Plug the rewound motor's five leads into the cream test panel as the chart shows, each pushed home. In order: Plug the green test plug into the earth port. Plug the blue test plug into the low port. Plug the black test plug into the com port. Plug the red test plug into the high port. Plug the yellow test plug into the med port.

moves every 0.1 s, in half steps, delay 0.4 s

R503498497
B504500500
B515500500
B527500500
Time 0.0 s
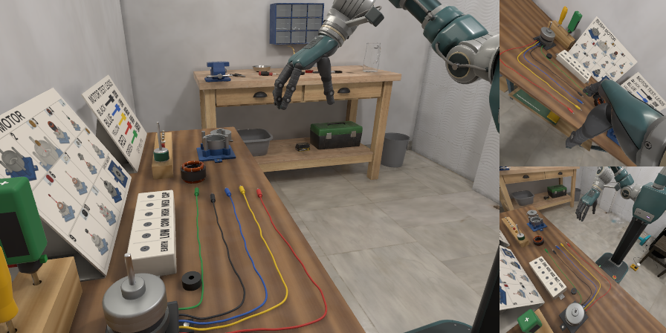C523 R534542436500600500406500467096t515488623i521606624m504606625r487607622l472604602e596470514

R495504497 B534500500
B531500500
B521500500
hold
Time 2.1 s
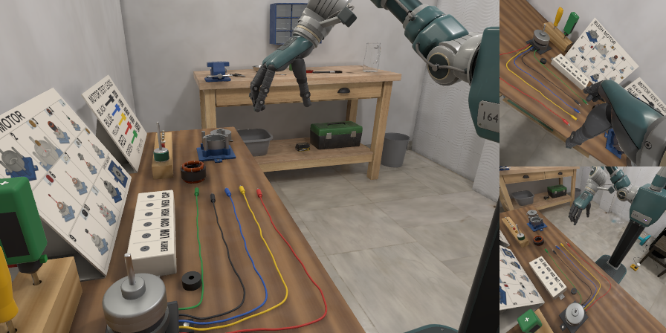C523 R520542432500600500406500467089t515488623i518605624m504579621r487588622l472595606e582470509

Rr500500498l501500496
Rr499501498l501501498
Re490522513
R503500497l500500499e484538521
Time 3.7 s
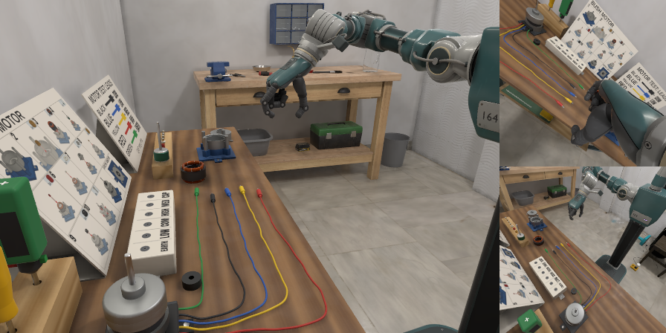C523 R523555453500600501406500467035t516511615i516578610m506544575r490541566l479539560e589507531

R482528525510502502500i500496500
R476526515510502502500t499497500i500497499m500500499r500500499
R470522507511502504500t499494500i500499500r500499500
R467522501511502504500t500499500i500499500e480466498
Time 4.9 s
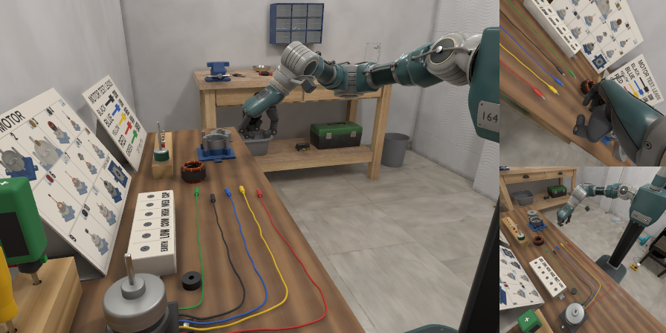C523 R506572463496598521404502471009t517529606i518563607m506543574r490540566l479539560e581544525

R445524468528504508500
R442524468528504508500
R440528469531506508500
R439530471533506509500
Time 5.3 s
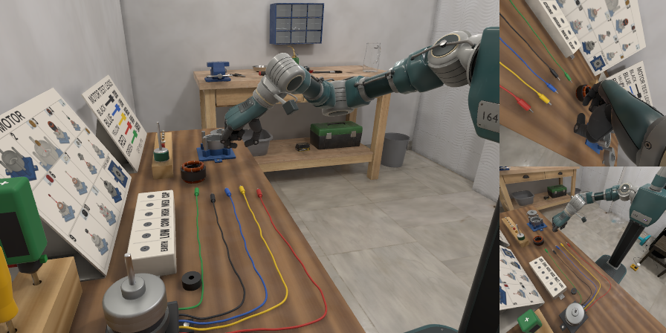C523 R494576458493593537403502475008t517530606i518564607m506543575r490541566l479539559e569555512

R440530472533504509500
R445530475532504510500
R456528482526504509500
R468522490521504509500
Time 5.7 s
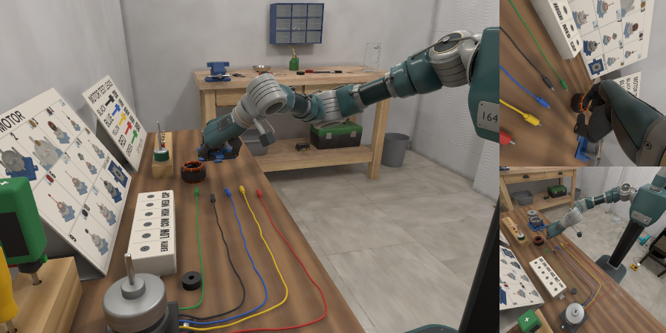C523 R480582452490582556402503479009t517530606i518564607m506543575r490540566l478539560e558560496

R482512494512502505500
R495506497
hold
hold
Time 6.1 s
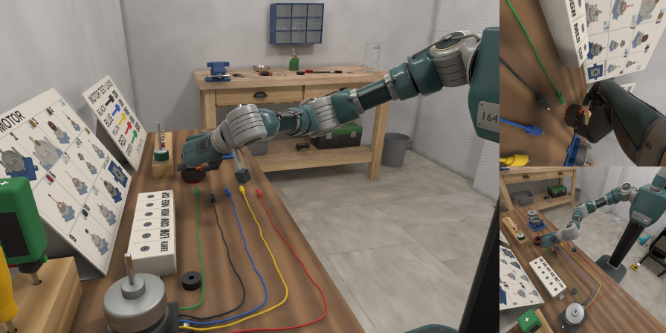C523 R469587447488567573401501483009t517530606i518564607m506543575r490540566l478539560e551562481

hold
R503498500
hold
R504498499
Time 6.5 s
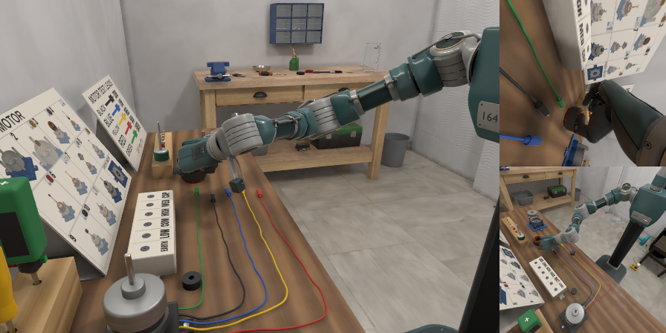C523 R467588447488565575401500484009t517530606i518564607m506543575r490540566l478539560e550562478

hold
R504498499
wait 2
R503502497
R502510496
R500528494e499504493
R499544493
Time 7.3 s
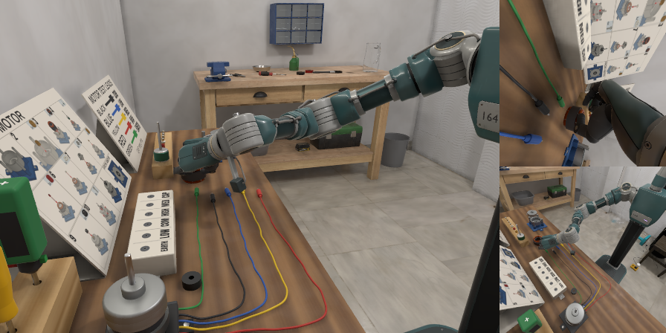C523 R467588447488565575401500484009t517530606i518564607m506543575r490540566l478539560e551562478

R498550494
R500546494
R502534496
R503522497500502500500
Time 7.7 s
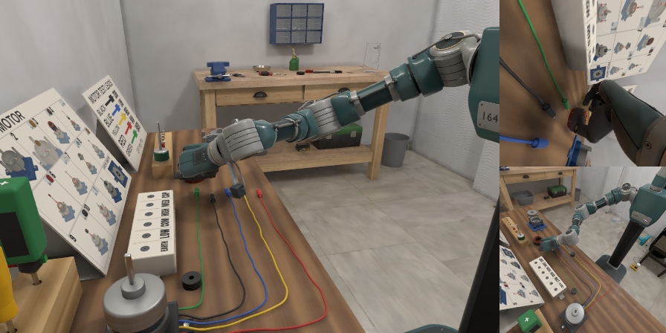C523 R467593446488565575401500484009t517530606i518564607m506543575r490540566l478539560e551563478

hold
hold
R502504499
Ri500500501
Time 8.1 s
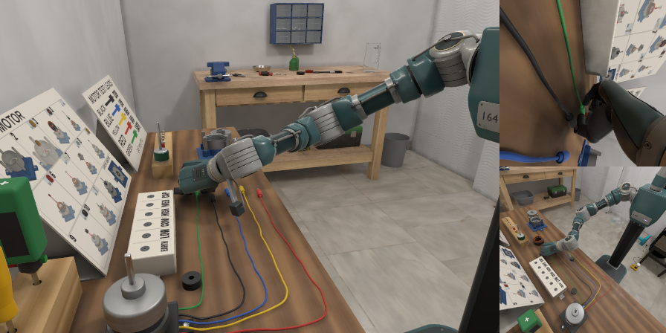C523 R466602445488565575401500484008t517530606i518564607m506543575r490540566l478539560e552566475

Rt501501501i500499501
Rt501505501i501496501
R504506499t501505500
R504508499i501495500
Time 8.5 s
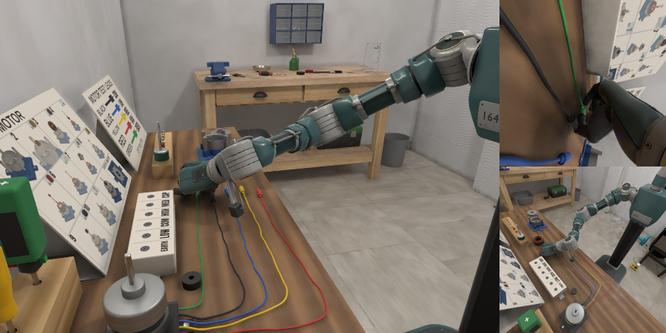C523 R466602445488565575401500485008t517530606i518563607m506543575r490540566l478539560e552566475

Ri500495500
Rt500501500i500495500
Rt500502500i500495500
Ri501494500
Rt500498500
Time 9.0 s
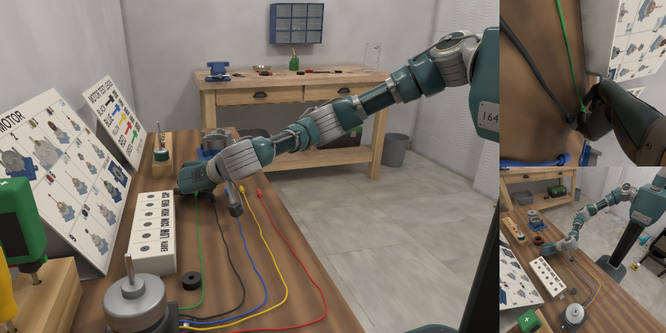C523 R466601445488565575401499485003t517535606i518561608m506543575r490540566l478539560e552566475

Rt501504497i501494496m500500499r500500499l501500499
Rt502512493i503487492m500500497r500500497l501500497
R507502502499500498500t503519488i504482487
R507492502493500498500t502518489i503483489m500500497r500500497l501500497
R506474500486500499500t502518489i502482489m500500497r500500497l501500497
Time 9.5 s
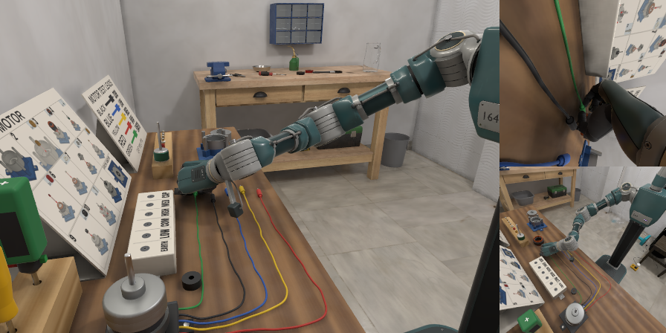C523 R466601445488565575401499485001t517535607i518559609m506543574r490540566l478539560e552566474

R504452499479502500500m500500497
R503460497484502500500t502513492i502486492m500500497r500500497l500500498
R503482497t501509495i501491495m500500497r500500497l500500498
R502496499t501508495m500500497l500500498
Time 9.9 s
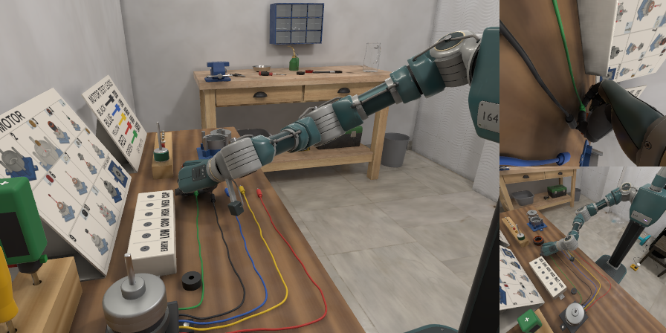C523 R466601445488567574401499485000t518536606i519558608m506543571r490540563l479539557e552566476

Rm500500497r500501497l500501498
R502496499i502492495m500500497
R501476489487502500500
R499450477470504499500
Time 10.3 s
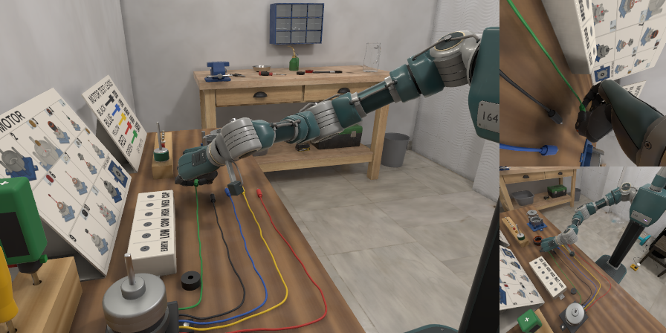C523 R467595445489574566401498486000t518536606i518558608m506543568r490540560l479539554e552565478

R498438463463506500500m500501499r499501499l500501499
R496442451463506500500e483480483
R493450438462504498500e482484473
R490456432462504498500r500502499l500501500
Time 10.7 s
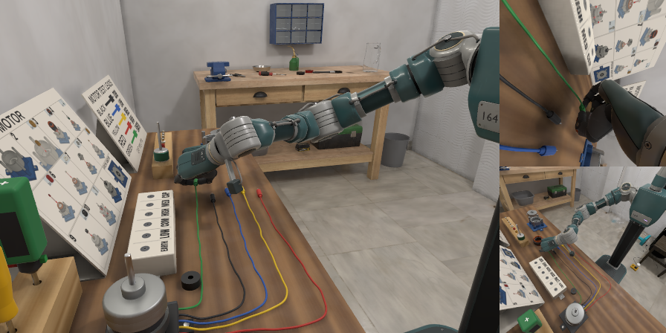C523 R466593444490576564401498486000t518536606i519558608m506543564r490541557l479540552e552564478

R490464425463506500500
R490468420462506501500
R489476415462504501500
R488480414462504501500
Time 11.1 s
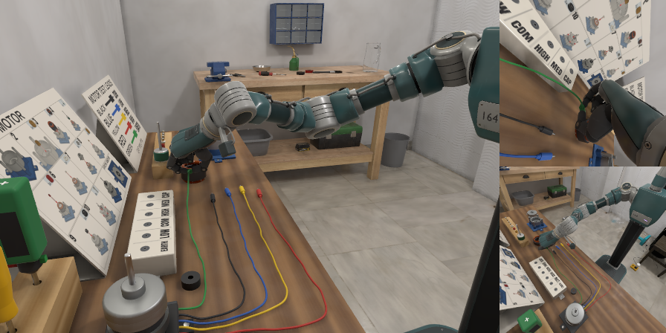C523 R465582434493591541400496491001t518536606i519558608m506544563r490542556l478541551e549561475

R488488411463506500500
R488494411463506500500
R489498412462504501500
R490502417462504501500t501509495i501491495m500501500
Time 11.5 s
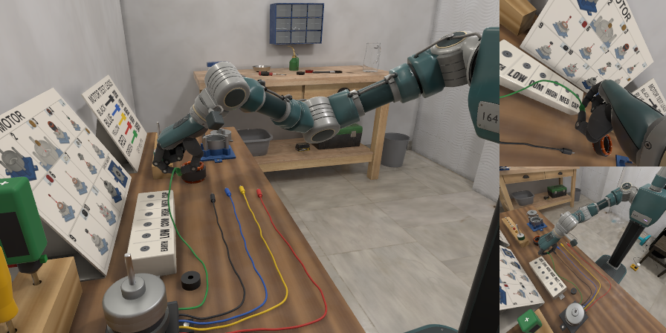C523 R462576416494599514400495496001t518536606i519558608m506544563r490543556l478542551e546560464

R491510424463506500500t501511494i501489494
R491514427463506500500t502513493i502487493
R493520435462504501500t502515491i503486491
R495524444462504501500t502517490i503484490
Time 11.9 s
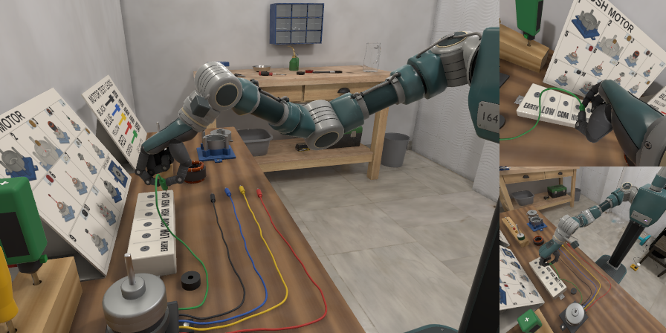C523 R459574395495599486400495501001t518536606i519558608m506544563r490543556l478542551e545560453

R497526459464506501500t502519488i504483488
R498524470469506500500e515520496
R500522482476504499500t502520488i503481488
R501516492483502501500t502517490i503484490m500500499
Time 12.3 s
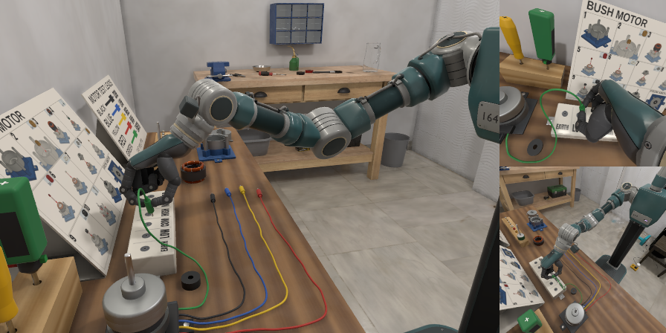C523 R457577379496591459400497505001t518536606i518558608m506545563r490543556l478542551e547563444

Rt501513493i502488493l500500499
R503500497497500500500t501509495i502491495
Ri502491495
R503500500l501500500
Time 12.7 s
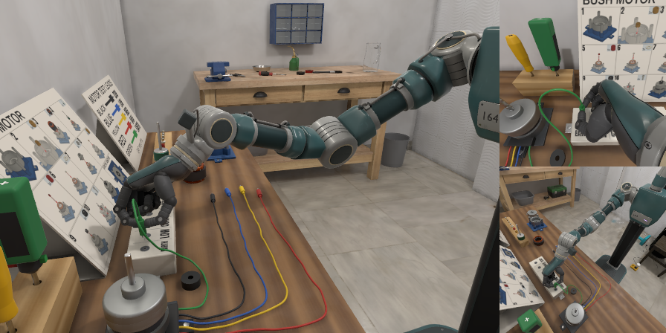C523 R456582371494579439400500509001t518536606i518558608m506545563r490543556l478542551e551568443

hold
hold
R504502499501500504500
R508506501504500507500
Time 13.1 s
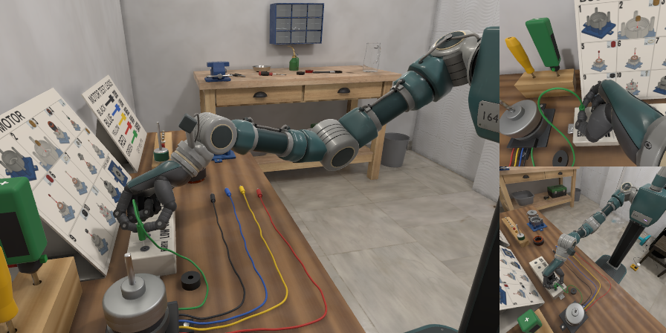C523 R456583370494577436400500509001t518536606i519558608m506545562r490543555l478542550e551569443

R508508501502500506500
R504506499
R502506499
R502504499
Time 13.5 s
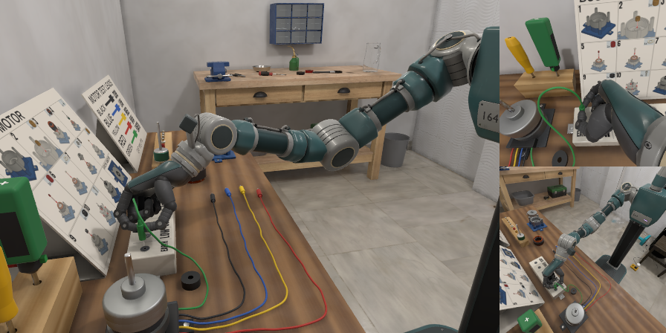C523 R456583370493577436400499509001t518536606i518558608m506545562r490543556l478542550e552570443

R504502499
R504504499
Rt501510494m500500501l500500501
R504506499t501512493i502488494
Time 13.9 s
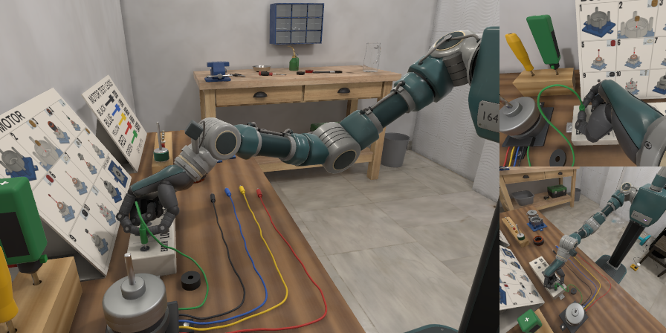C523 R456585371491577437400496509001t518536606i518558608m506545562r490543556l478542550e553571444

R504508499t501514491i503486492
Rt501516490i503485490
R504506499t502518489i504483489
R506506498t502520487i504481487
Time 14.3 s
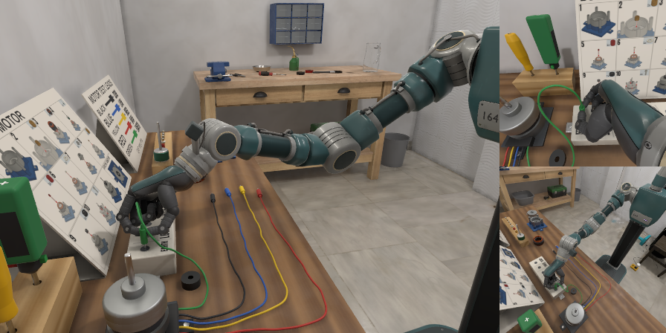C523 R456585371491577437400496509001t518536606i518558608m506545562r490543556l478542550e553571444

R504508499
hold
R504508499
hold
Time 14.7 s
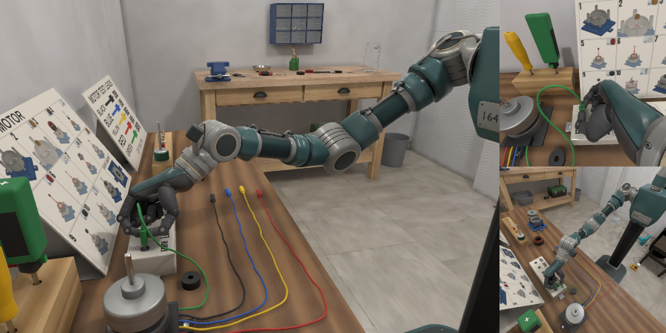C523 R456586371491577437400496509001t518536606i519558608m506545563r490543556l478542551e553572444

hold
R504510499
R504512499
R503516497
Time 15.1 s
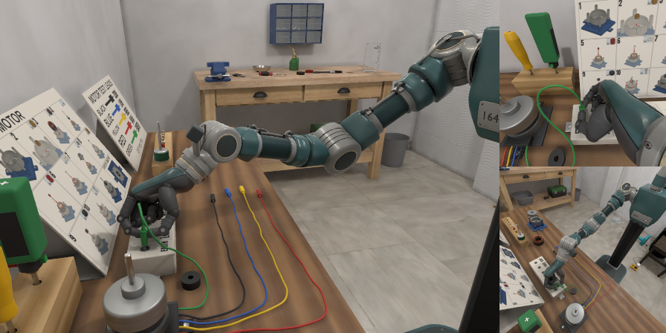C523 R456586371491577437400496509001t518536606i519558608m506545563r490543556l478542551e553572444

R506518498
R506524498
R506528498
R506530498
hold
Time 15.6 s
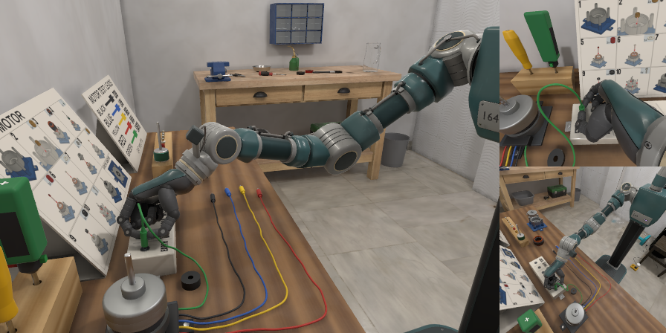C523 R456587371491577436400496509001t518536606i519558608m506545563r490543556l478542551e553572444

R506526498
hold
hold
R506508498
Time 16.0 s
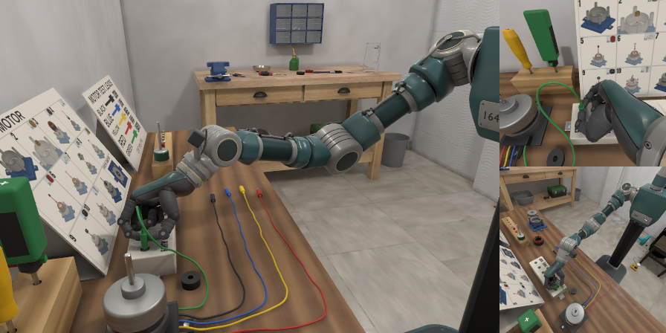C523 R456588371490576436401495509001t519536606i519558608m506545563r490543556l478542551e554573444

R505500496
R505494496
R505492496
R503490497
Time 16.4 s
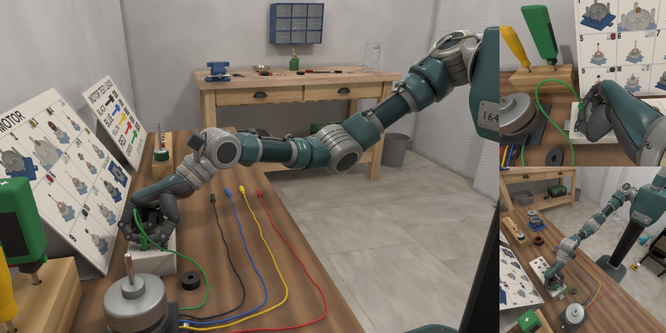C523 R456589371491576436401496509000t519536606i519558608m506545563r490543556l478542551e554573444

hold
hold
R503494497t501510494i502489494
Rt501500500i500499500
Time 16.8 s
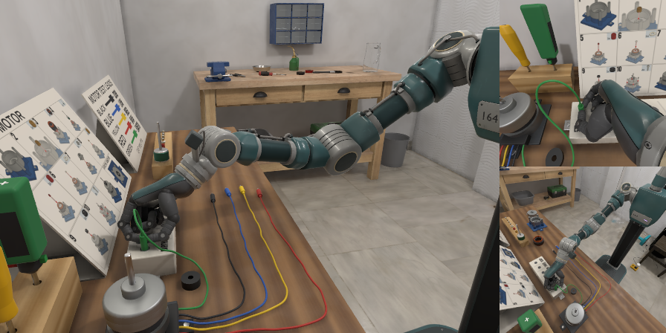C523 R456589371492577437400497509000t518537606i519558609m506545563r490543556l478542551e554573444

Rt500499500i500501500
Rt501498500i500502500
R504494499504498502500t500497500i500503499
R504490505508496504500t501496501i500503499
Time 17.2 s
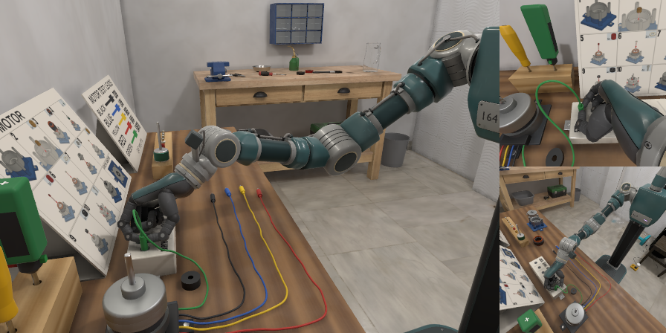C523 R456589371492577437400497509000t518537606i519558609m506545563r490543556l478542551e554573444

R505482512515494506500t500492501i499508499m500499504r500498504l501498502
R507476518519490507500t499492501m500498507r500499503l500499503
R512470527525486511500m500498507r500498507l501498506
R517468538532484513500t499498499m500500506r500499504l500500504
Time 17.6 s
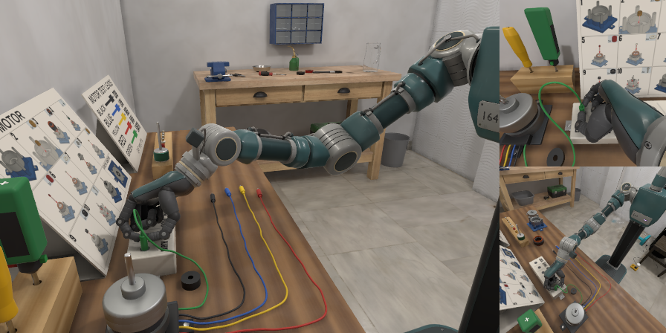C523 R456588371491578438400495508004t518534606i518561609m506545563r490543556l478542551e553572444

R520470549534482513500m500500504r500500504l500500502
R522476554533482514500m500500503r500500502l500500502
R526482559532482513500m500500502r500500502
R530486564532482513500r500500502
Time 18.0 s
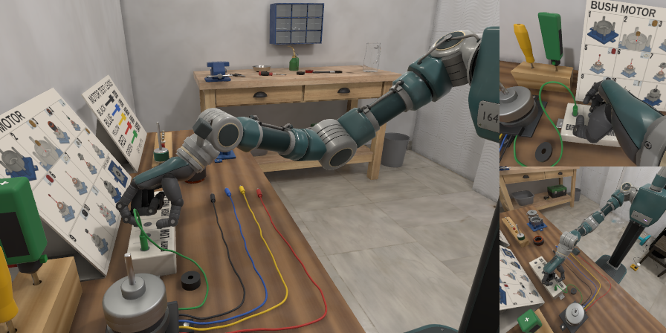C523 R458583376490586450401488499014t517526607i517568608m506543570r490541561l478540555e552570447

R531490568533482511500r500500502l501500501
R534494571534484513500r500499501
R535498573533484514500r500499501
R535502575532482513500l500499501e517492580
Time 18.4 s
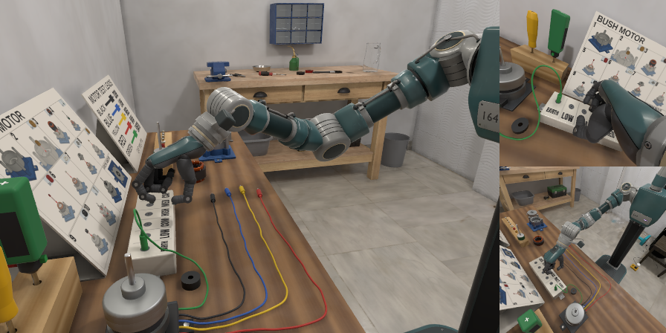C523 R462578390485595471404480482015t517526606i517568608m506543574r490541564l478540558e551569458

R535504575532482513500
R536508574533482511500
R535512573533482511500
R534516571533484514500
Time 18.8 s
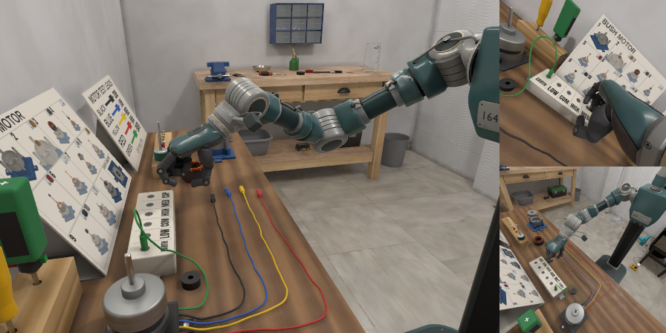C523 R469578407477597493409476465015t517526606i517568608m506544574r490540566l479540559e553570473

R532520567533484514500
R531520562533482511500
R529522556533482511500
R527524551532484513500
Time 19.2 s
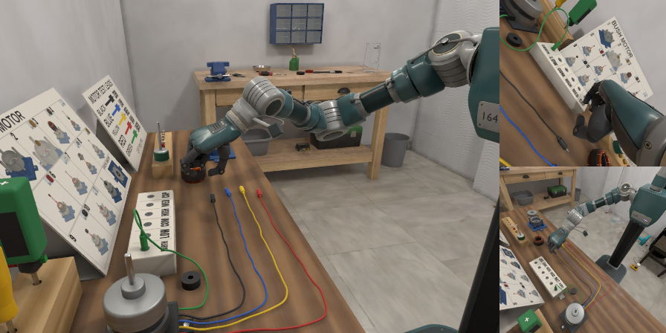C523 R475580424467594513418478448015t517526606i517568608m506544574r490540566l478539559e559567490

R525526542532484513500
R521526534533484514500
R515526524532484513500
R511524517527486511500
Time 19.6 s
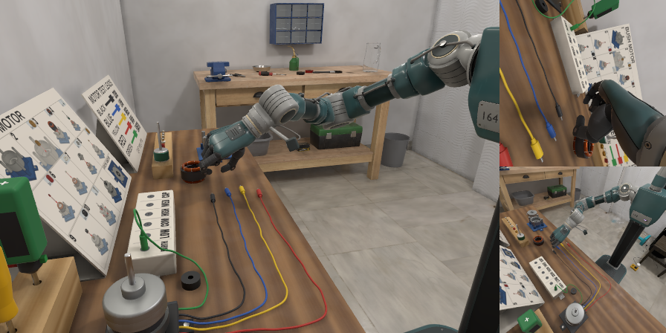C523 R481585438455584530427485433015t517526606i517568608m506544574r490540566l478539559e567564504

R508520506521488509500
R505514503515492506500
hold
hold
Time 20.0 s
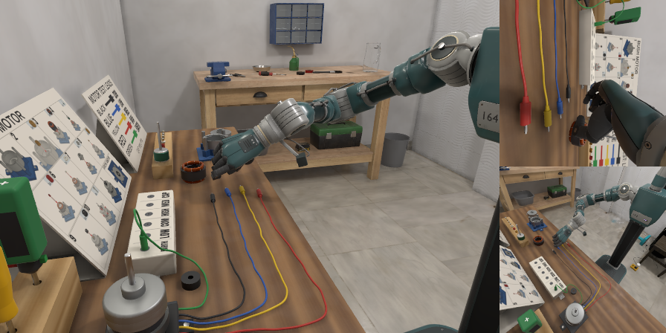C523 R484590445443570542437495423015t517526606i517568608m506544574r490540566l478539559e572561511

hold
R503500497
R502504499
R503516500
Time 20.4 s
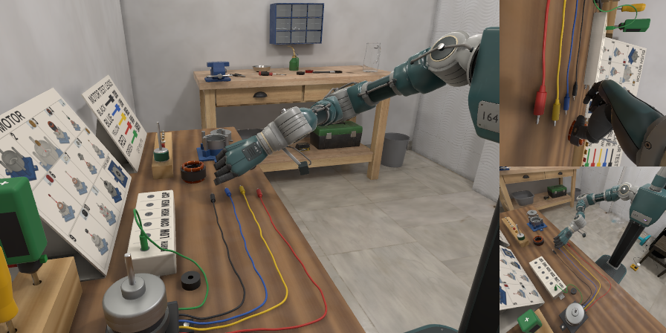C523 R484592446439564546440500420015t517526606i517568608m506544574r490540566l478539559e574561513

R503524500
R503530500
R501530502
R503526500
R503518497
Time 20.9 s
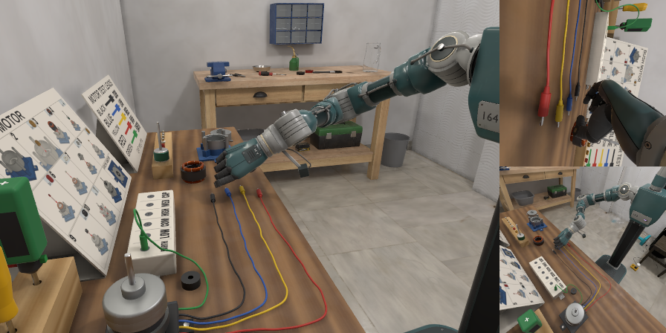C523 R484595446439565545440500420015t517526606i517568608m506544574r490540566l478539559e574561512

R503510495501498502500
R505502493
R505500491500500500500
R505500488i500499500
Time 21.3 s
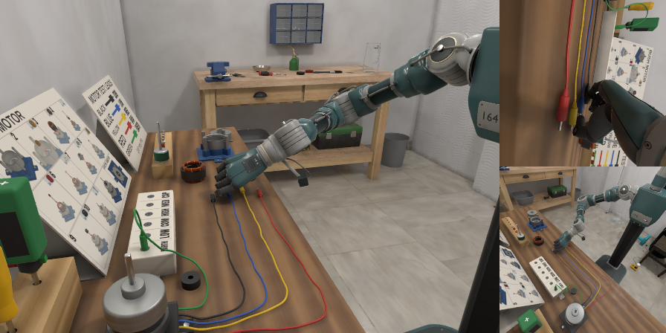C523 R484601447439565545440500420015t517526606i517568608m506544574r490540566l478539559e575564512

R505502491
R503504495
R503504497
hold
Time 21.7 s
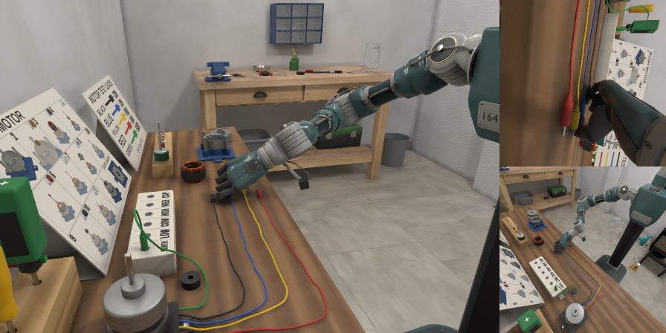C523 R485602445438564545441500419015t517526606i517568608m506544574r490540566l478539559e575565511

hold
R503506497t501505500i501495500
hold
hold
Ri501494500
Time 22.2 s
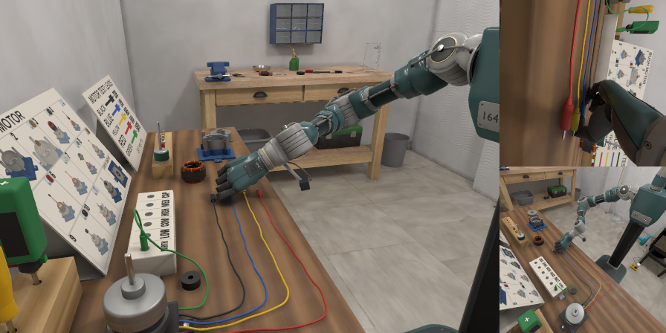C523 R485602444438564545441500420014t517526606i517567608m506544574r490540566l478539559e575566510

hold
Rt500502500i501494500
R504508502t500502500i501494499
Rt500503500i501494499
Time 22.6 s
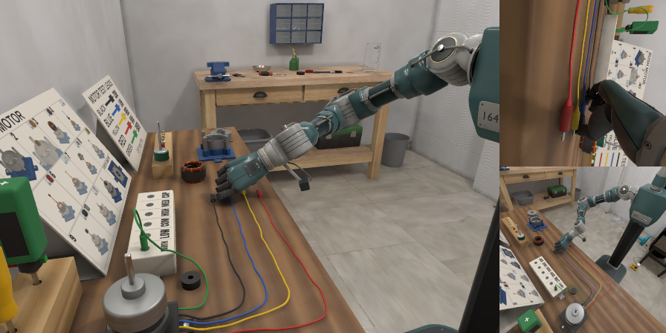C523 R485602444438564545441499419009t517530606i517565608m506544574r490540566l478539559e575566510

Rt500503500i501494499
Rt500503500i501494500
R505500503497502497500t501500500i500497500
R504492505493504495500t501505496i501493496m500500499r500500499l500500499
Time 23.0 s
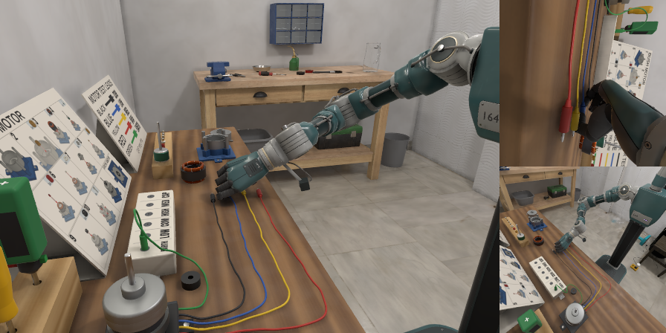C523 R485601444438564545441499419005t517532606i518562609m506544574r490540566l478539559e575566510

R501474504488508495500t502512492i503487491m500500497r500500497l501500497
R497454500484510493500t502516490i503486490
R495444491477514491500t501511494i502491494m500500497r500500497l501501497e482478500
R489440483471516488500t501507496i501494497m500500497r500500497l501501497e478484492
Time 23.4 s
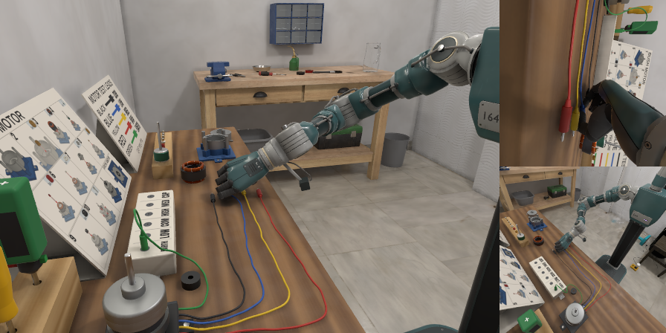C523 R485601444439565545440499420002t517534607i518559609m506544574r490540566l478539559e575566510

R485442476470516486500m500500497
R481448469470516486500m500500497r500500497l500500498
R478454461468516487500m500500497r500500497l500500498
R474458457468518487500
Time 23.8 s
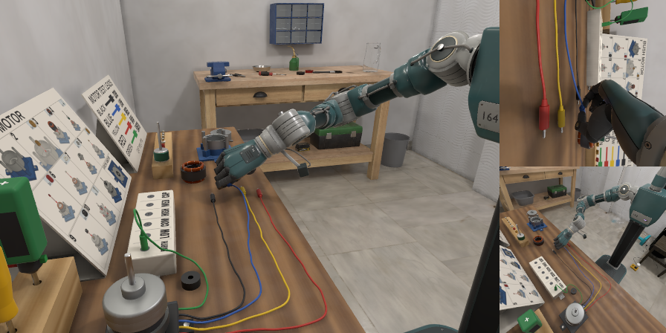C523 R484594444446574540434493425001t518534606i519557607m506544571r490540563l479539556e573563511

R474462451471516488500m500500497r500501498l500501498
R471466446471516488500
R470472442470516489500
R468476440470516489500m500501498r499501499l500501499
